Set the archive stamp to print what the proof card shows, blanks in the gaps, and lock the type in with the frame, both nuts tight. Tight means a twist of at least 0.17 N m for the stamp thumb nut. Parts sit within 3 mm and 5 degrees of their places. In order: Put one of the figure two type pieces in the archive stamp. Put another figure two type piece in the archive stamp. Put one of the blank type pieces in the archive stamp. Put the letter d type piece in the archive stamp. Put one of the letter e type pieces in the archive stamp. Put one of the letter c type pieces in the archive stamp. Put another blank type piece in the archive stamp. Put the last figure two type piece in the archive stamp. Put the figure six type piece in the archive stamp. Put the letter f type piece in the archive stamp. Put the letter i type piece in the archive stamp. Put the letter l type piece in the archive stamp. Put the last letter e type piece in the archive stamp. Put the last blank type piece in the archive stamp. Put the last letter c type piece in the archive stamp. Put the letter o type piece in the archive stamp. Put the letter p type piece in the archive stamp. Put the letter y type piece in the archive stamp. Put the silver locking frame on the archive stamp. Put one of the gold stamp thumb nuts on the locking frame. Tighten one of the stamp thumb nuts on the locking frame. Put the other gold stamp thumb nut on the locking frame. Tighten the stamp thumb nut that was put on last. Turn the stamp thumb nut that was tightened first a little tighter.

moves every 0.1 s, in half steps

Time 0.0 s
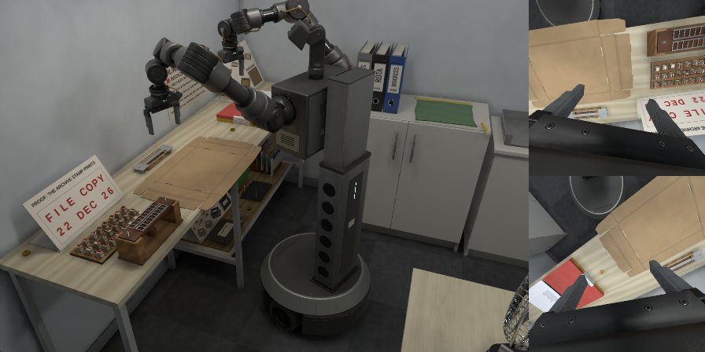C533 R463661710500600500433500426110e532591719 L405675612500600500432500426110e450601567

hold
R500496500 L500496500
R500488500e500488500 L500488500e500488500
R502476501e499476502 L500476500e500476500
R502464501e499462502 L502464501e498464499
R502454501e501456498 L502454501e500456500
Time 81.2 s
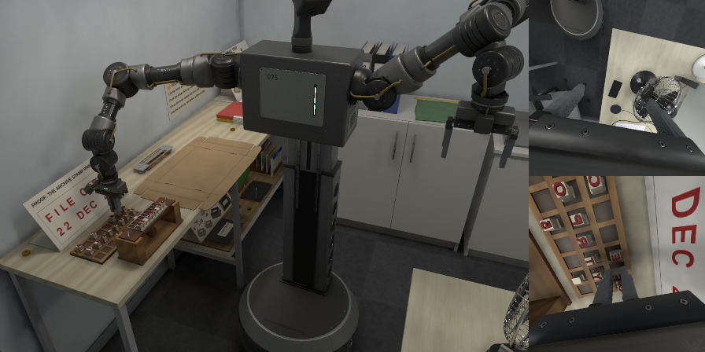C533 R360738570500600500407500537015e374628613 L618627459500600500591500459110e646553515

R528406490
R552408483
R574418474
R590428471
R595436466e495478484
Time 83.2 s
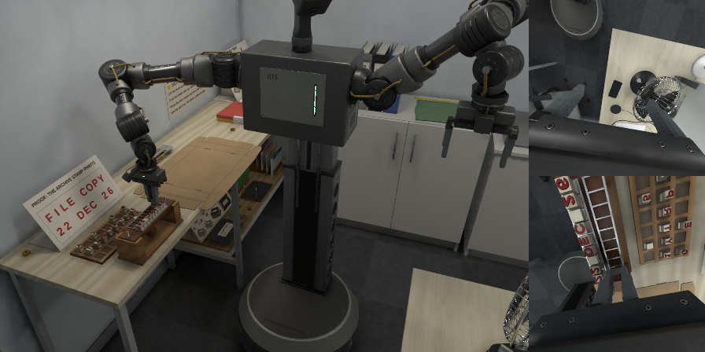C533 R400721558500600500407500537015e373624604 L618627459500600500591500459110e646553515

R500510500
R501510498
R500512500
hold
hold
hold
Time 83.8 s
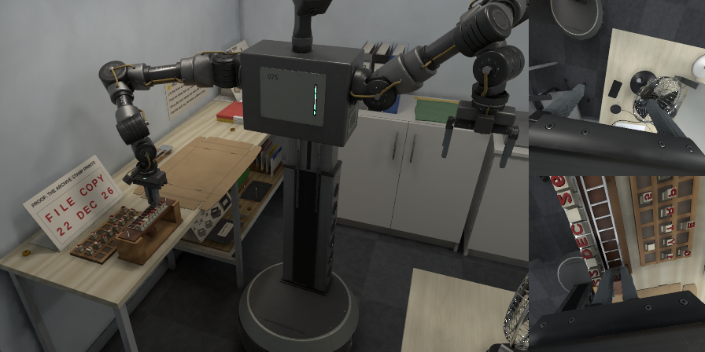C533 R400723558500600500407500537015e373625604 L618627459500600500591500459110e646553515

R500502500500500500514
R500502500500500500507
hold
hold
hold
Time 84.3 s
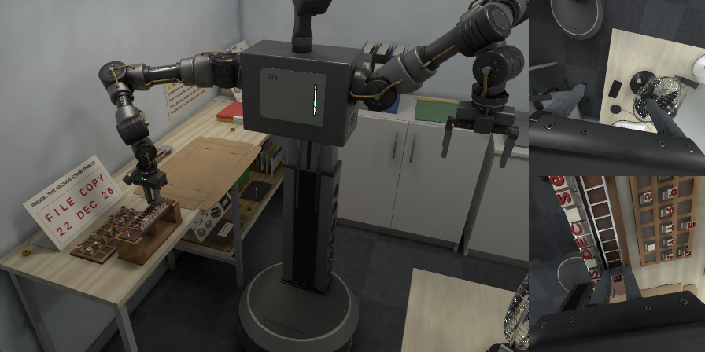C533 R400723558500600500407500537022e373625604 L618627459500600500591500459110e646553515

hold
R500488500
R500466500
R483454488500500500503
R454458466e498472493
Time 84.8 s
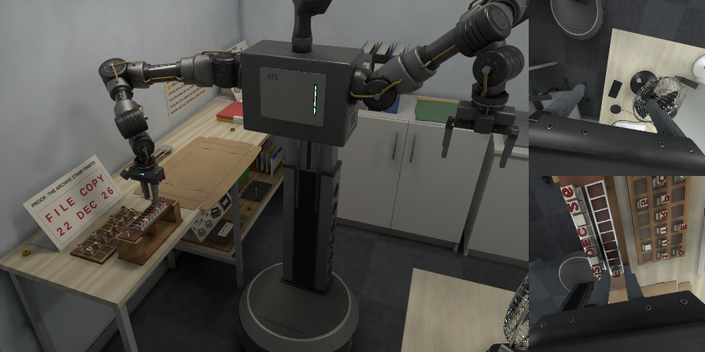C533 R398717556500600500407500537025e373623605 L618627459500600500591500459110e646553515

R426472444
R411488431
R406502427
R404512426
R404522426
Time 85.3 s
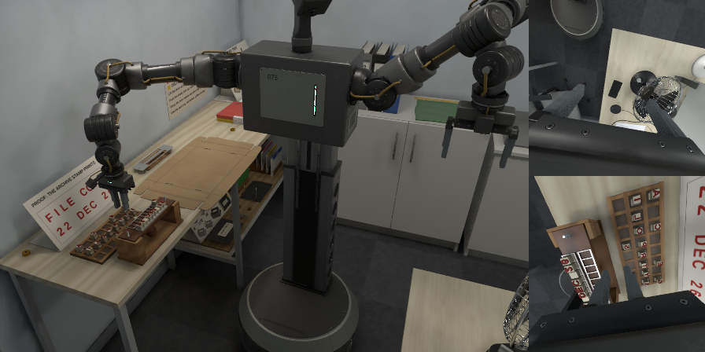C533 R376716539501600500407500537025e373620595 L618627459500600500591500459110e646553515

R408532429
R411542432
R411552432
R421562440
R435572449
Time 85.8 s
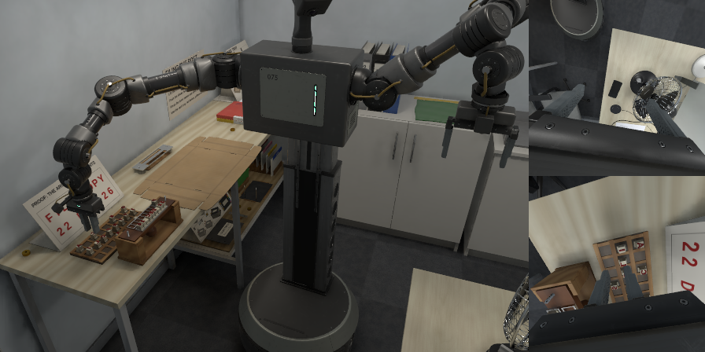C533 R354728523501600500407501537025e379628573 L618627459500600500591500459110e646553515

R456570467
R478558484
R492540497
hold
R500506500
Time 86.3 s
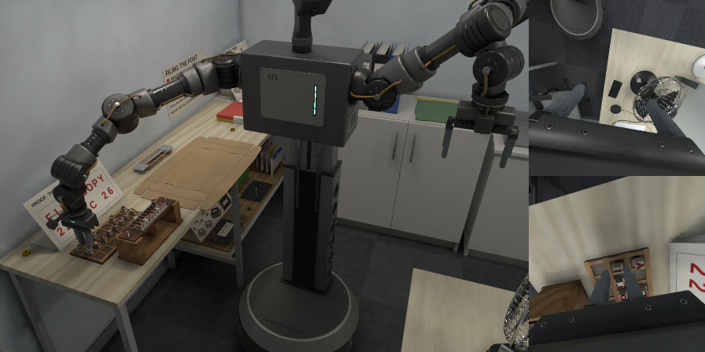C533 R350738520500600500407500537025e386638561 L618627459500600500591500459110e646553515

hold
hold
R501514503
R501528504
R501534504
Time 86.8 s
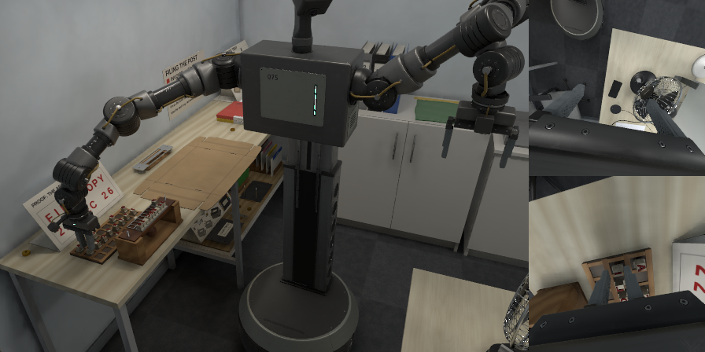C533 R350741520500600500407500537025e387640560 L618627459500600500591500459110e646553515

R499528502
R500518500
R501508498
hold
hold
R499500502500500500483
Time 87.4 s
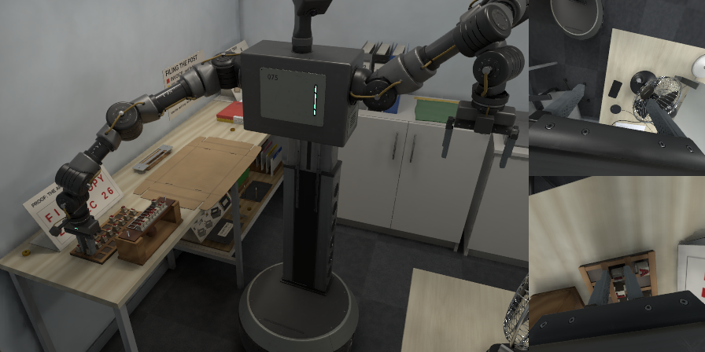C533 R350745520500600500407500537025e389644558 L618627459500600500591500459110e646553515

hold
hold
R500500500
hold
hold
R500496500
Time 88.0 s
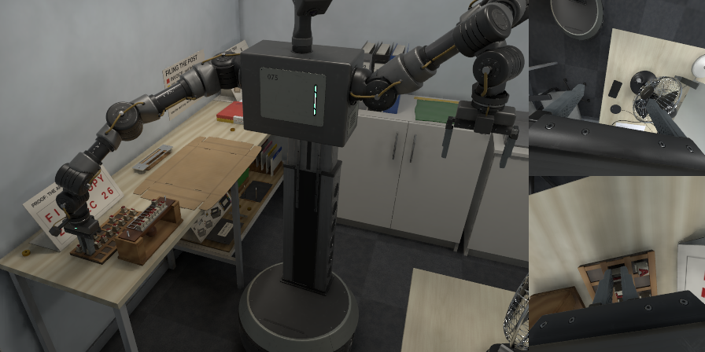C533 R350745520500600500407500537015e389644558 L618627459500600500591500459110e646553515

R500480500
R502456501
R506430506
R517412512e459422554
R537412527
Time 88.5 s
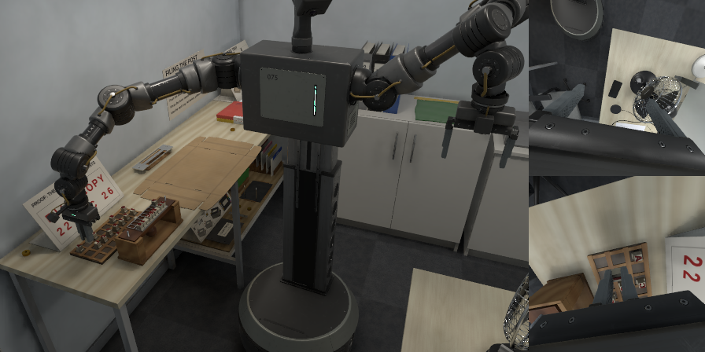C533 R352730521499600500407499537015e382633566 L618627459500600500591500459110e646553515

R558422540
R570432549
R573440552
R579448556
R582456557
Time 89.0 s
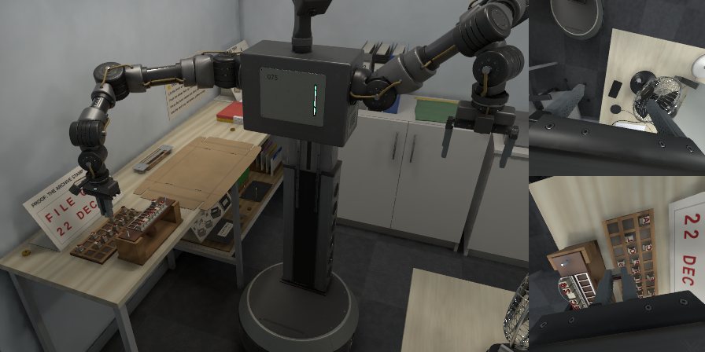C533 R370715534499600500407499537015e375621587 L618627459500600500591500459110e646553515

R587468561
R589480561
R591492562e496496545
R589502561e499498535
R579520556
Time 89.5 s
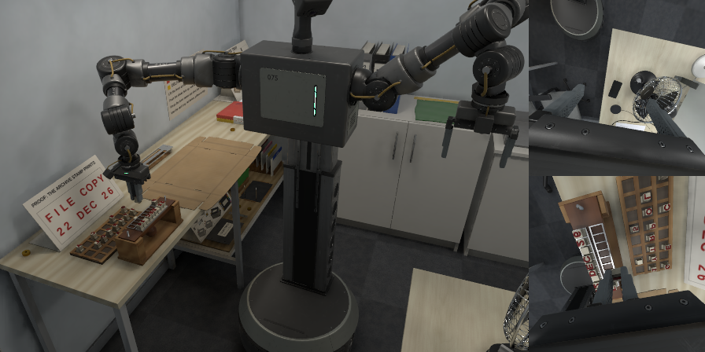C533 R392711548499600500407499537015e373619600 L618627459500600500591500459110e646554515

R565534547
R539542528
R515538511
R501526503
hold
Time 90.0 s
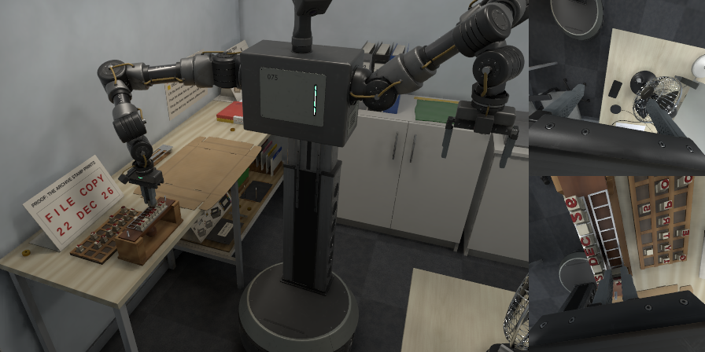C533 R398720553500600500407500537015e373623601 L618627459500600500591500459110e646553515

hold
hold
hold
R502504501
R501510503
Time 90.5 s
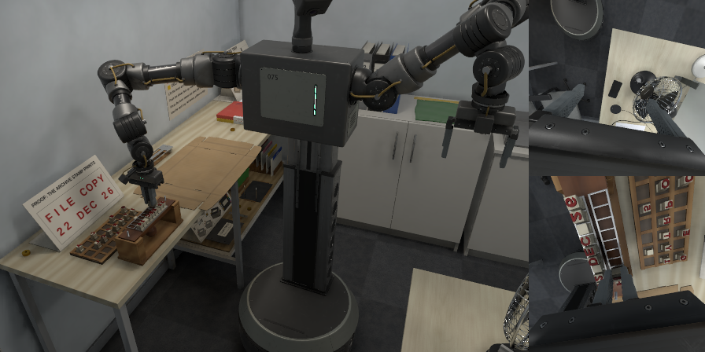C533 R398720553500600500407500537015e373623601 L618627459500600500591500459110e646553515

R499512502
R499512502
R500510500
R500510500
R500508500
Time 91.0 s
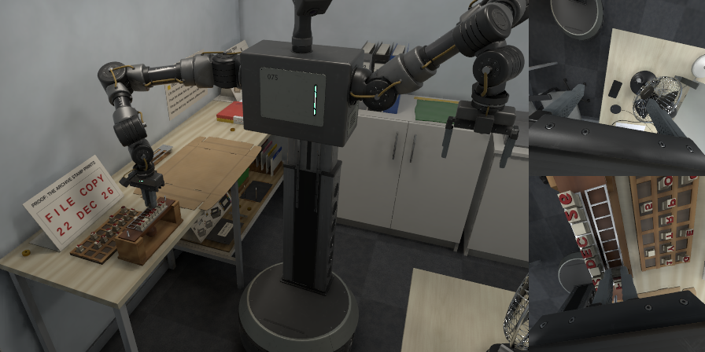C533 R398723554500600500407500537015e373625601 L618627459500600500591500459110e646553515

hold
hold
R500502500500500500515
R500502500500500500507
hold
hold
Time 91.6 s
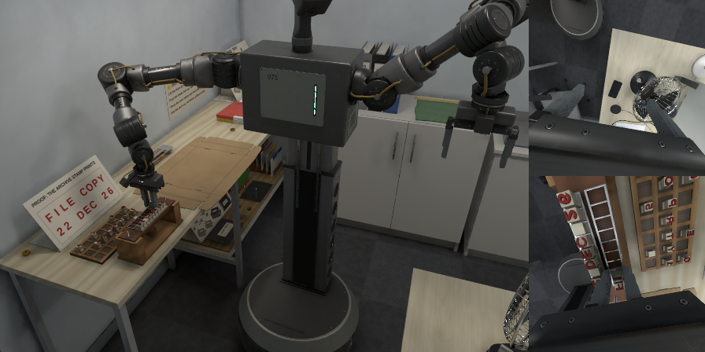C533 R398723554500600500407500537022e373625600 L618627459500600500591500459110e646553515

R502490501
R502470501
R486458491500500500503
R461456479
R436468464
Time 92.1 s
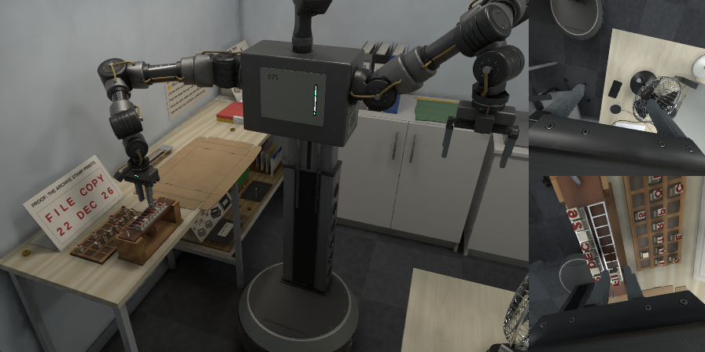C533 R394715551500600500407500537025e373622602 L618627459500600500591500459110e646553515

R417484451
R408502446e501490465
R407514444
R408524446
R411536450
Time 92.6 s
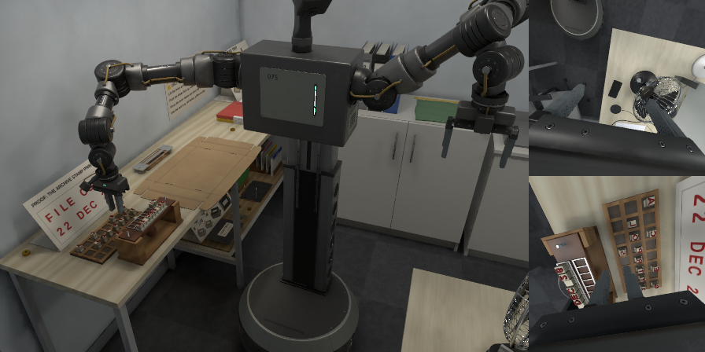C533 R371718538501600500407500537025e374621593 L618627459500600500591500459110e646553515

R415546451
R417554451
R429564460
R447570470
R468566481
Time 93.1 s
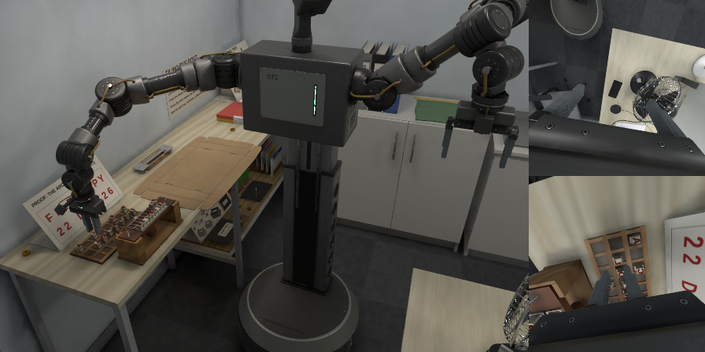C533 R354732528501600501407500537025e378629576 L618627459500600500591500459110e646553515

R486552491
R496534499
R499516502
hold
hold
hold
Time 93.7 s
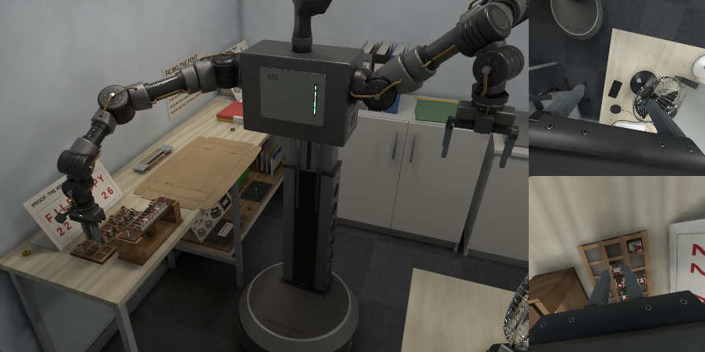C533 R353738527500600500407500537025e380635572 L618627459500600500591500459110e646553515

R505514504
R508528507
R508534507
R503528503
R500518500
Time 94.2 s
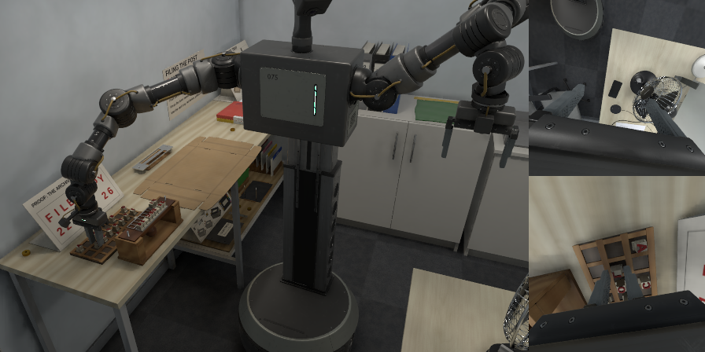C533 R355744528500600500407500537025e381638571 L618627459500600500591500459110e646553515

R500508500
R500502500
hold
R500500500500502500483
hold
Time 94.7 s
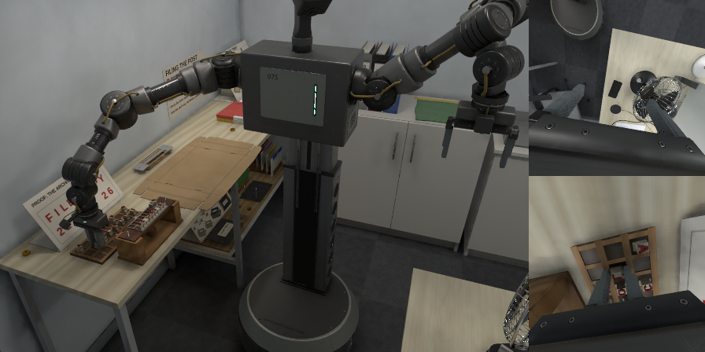C533 R355745528500600500407500537025e382639571 L618627459500600500591500459110e646553515

R500500500500500500500
hold
hold
hold
R500488500
R500468500
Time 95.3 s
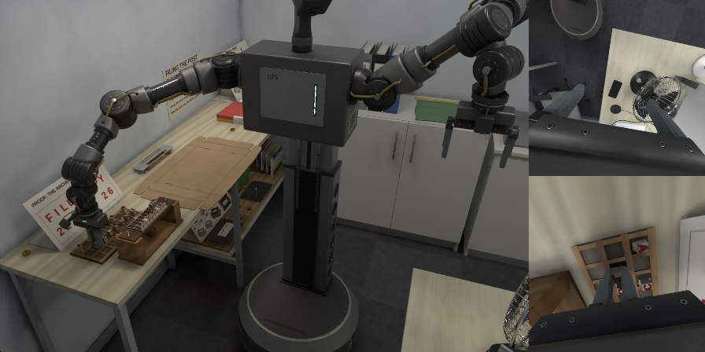C533 R355743528500600500407500537015e381639571 L618627459500600500591500459110e646553515

R504440501
R511418506
R527408515
R547412524e477438558
R565420532
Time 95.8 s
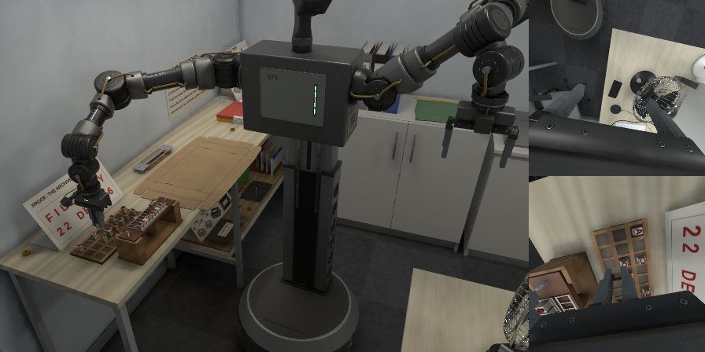C533 R361724531499600500407499537015e376626581 L618627459500600500591500459110e646553515

R576428538
R583440542
R589454544
R594468548
R598482547
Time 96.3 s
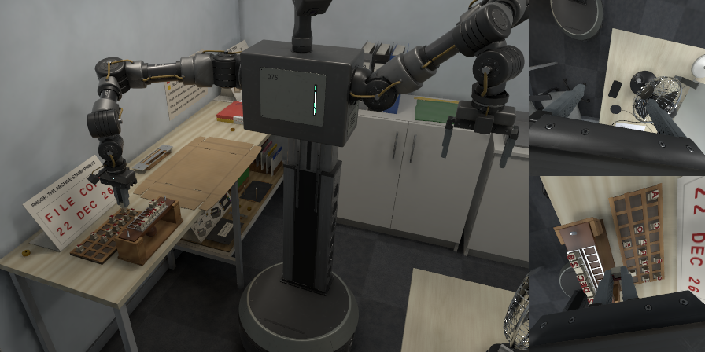C533 R382711542499600500407499537015e373619596 L618627459500600500591500459110e646553515

R594504546
R583526542
R558540530
R528544516
R509534505
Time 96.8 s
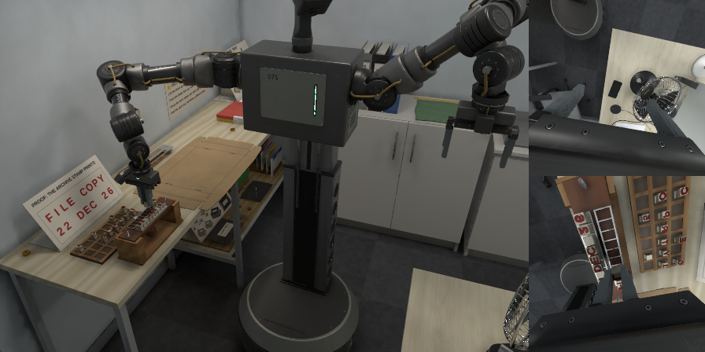C533 R397718549500600500407500537015e373623598 L618627459500600500591500459110e646553515

hold
hold
hold
hold
hold
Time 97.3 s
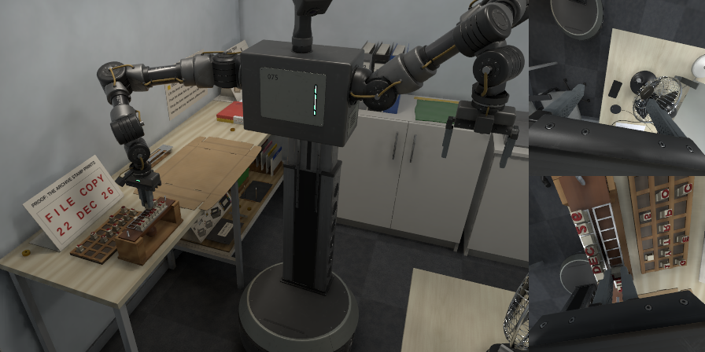C533 R397719550500600500407500537015e373624598 L618627459500600500591500459110e646553515

R499506502
R499512504e500500500
R501512504e501500498
R501510503e501502498
R502510501e501506498
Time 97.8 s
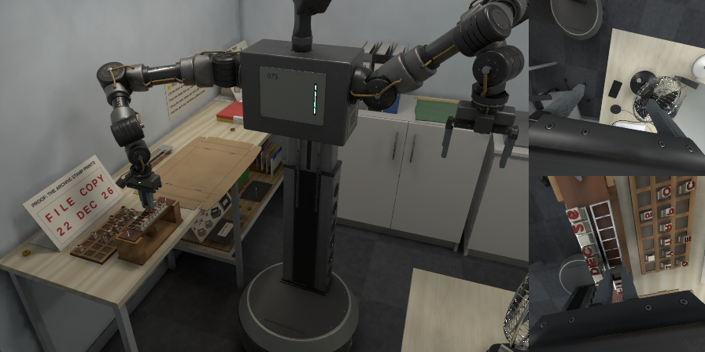C533 R397721550500600500407500537015e373624598 L618627459500600500591500459110e646553515

R500512500e501506498
Re499502497
hold
hold
hold
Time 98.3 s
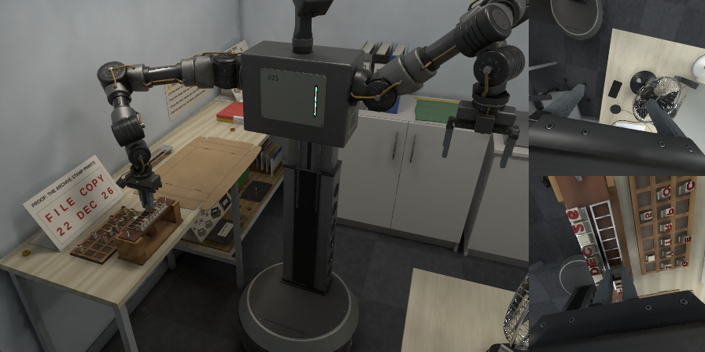C533 R397721550500600500407500537015e373624598 L618627459500600500591500459110e646554515

hold
R499504502
R499498504
R499496504
hold
R500500500
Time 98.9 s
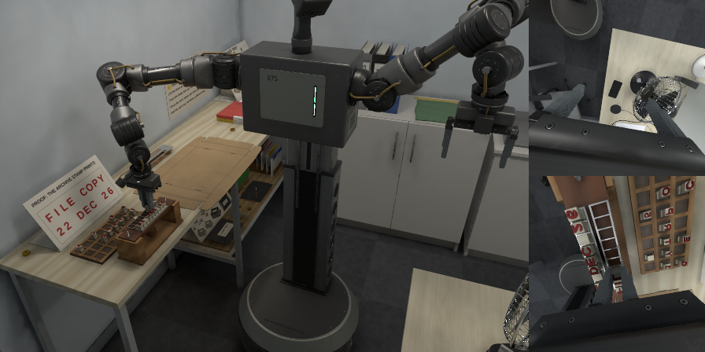C533 R397721550500600500407500537015e373624598 L618627459500600500591500459110e646554515

R500506500
R500510500
R500512500
hold
hold
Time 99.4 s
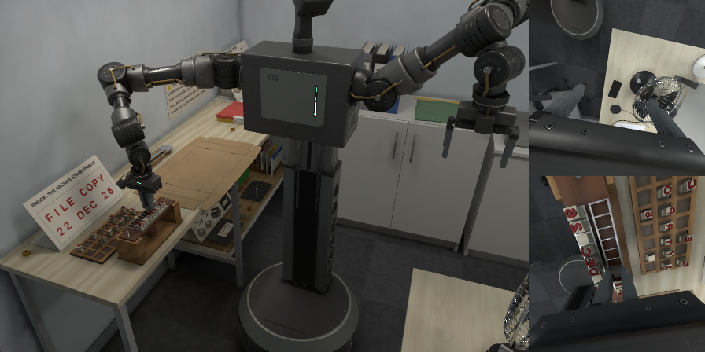C533 R397723550500600500407500537015e373625598 L618627459500600500591500459110e646554515

hold
hold
hold
R500502500500500500514
R500502500500500500507
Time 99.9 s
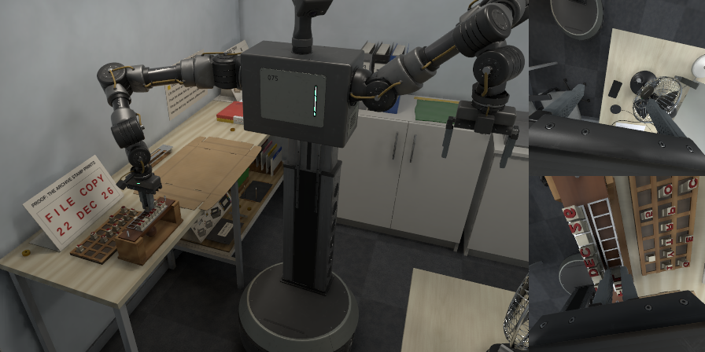C533 R397723550500600500407500537015e373625598 L618627459500600500591500459110e646554515

hold
hold
R500488500
R500470500
R484458505500500500503
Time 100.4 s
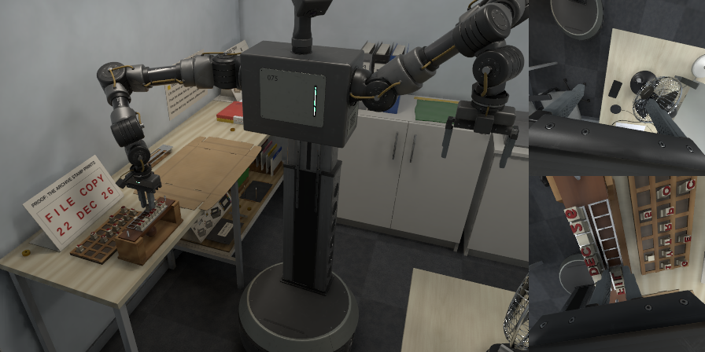C533 R397721550500600500407500537022e373624599 L618627459500600500591500459110e646554515

R456456513
R427472522
R408496529
R399522532
R399538530
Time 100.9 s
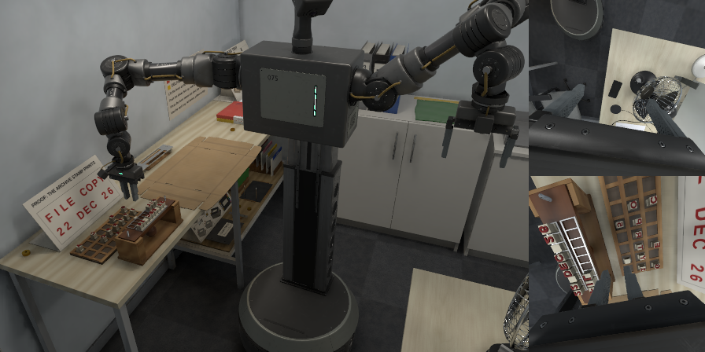C533 R379717556500600500407500537025e373621610 L618627459500600500591500459110e646554515

R402548529e503508518
R406554528e501512503
R420560526e502516494
R439568520e501522479
R463566511
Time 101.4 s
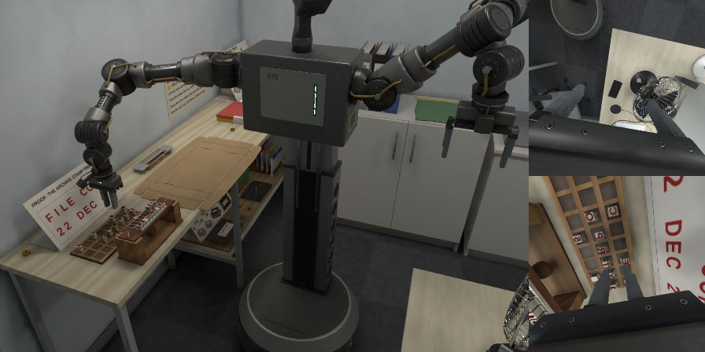C533 R358730562501600500407500537025e373625609 L618627459500600500591500459110e646553515

R482554504
R496534501
R500514500
hold
hold
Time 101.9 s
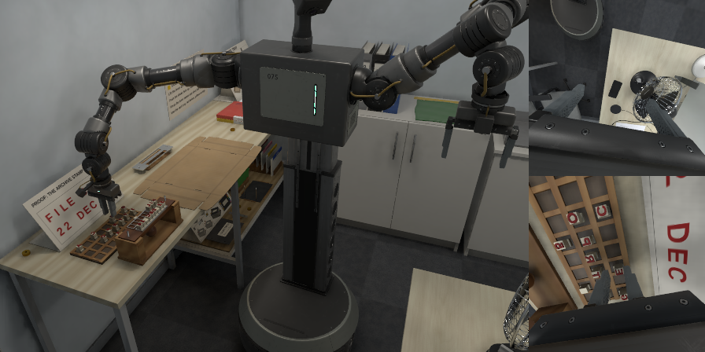C533 R356738563500600500407500537025e374629606 L618627459500600500591500459110e646553515

hold
R499514504
R497528508
R499534508
R501528504
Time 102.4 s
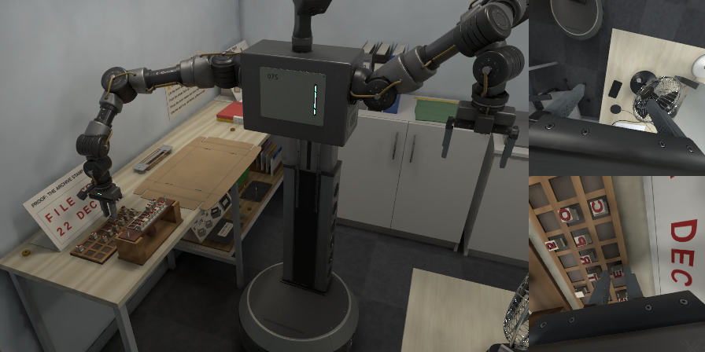C533 R356742564500600500407500537025e374631605 L618627459500600500591500459110e646553515

R500518500
R500508500
hold
hold
R500500500500500500483
hold
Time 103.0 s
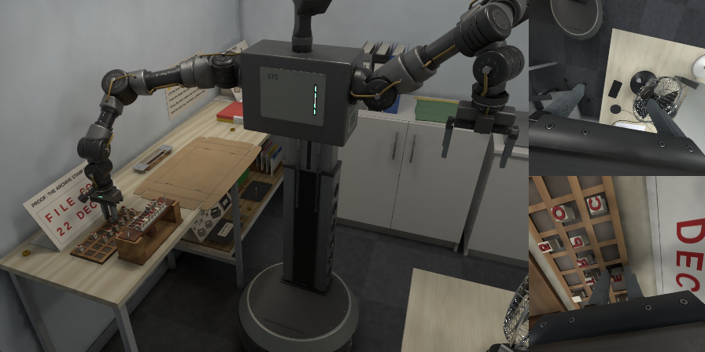C533 R356745564500600500407500537025e374632604 L618627459500600500591500459110e646553515

hold
hold
R500496500
R500476500
R503450499
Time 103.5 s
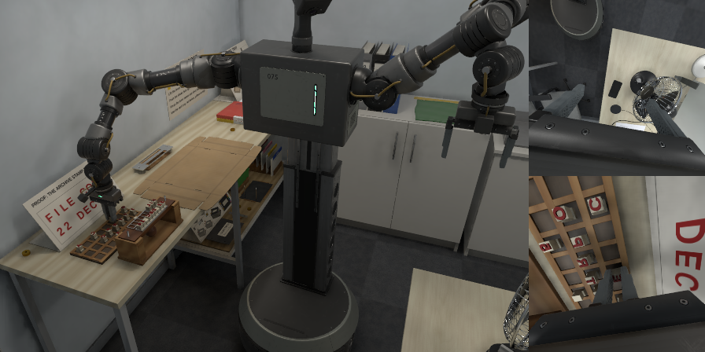C533 R356743564500600500407500537015e374631605 L618627459500600500591500459110e646553515

R513420494
R527406488
R552406477
R573418465
R585428459
